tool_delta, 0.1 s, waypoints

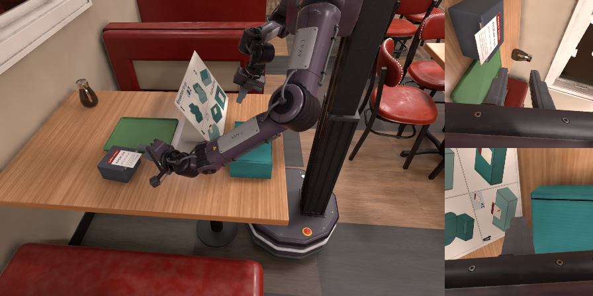R 42 632 928, -37 93 4, 92 37 -10, 0. L -293 655 676, -79 24 56, -25 -97 6, 28. Base. Camera 835, -3 69 72, 100 4 0

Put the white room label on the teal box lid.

R500514535499501501500 L503464509500500500500 B500500500
